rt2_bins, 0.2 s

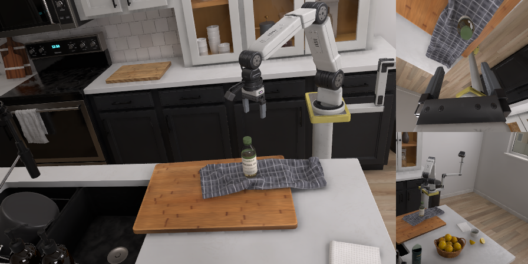R 454 -300 287, 0 0 -100, -66 -75 0, 67. Camera 1486 -233 819, -84 -23 -49, -17 97 -16

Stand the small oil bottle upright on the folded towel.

1 128 128 128 128 128 128 4
